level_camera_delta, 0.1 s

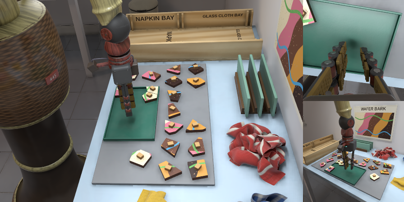R -133 694 817, 0 100 1, 12 1 -99, 26. Camera 768, -6 64 77, 100 9 0

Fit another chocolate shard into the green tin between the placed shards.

R514500438498468500501
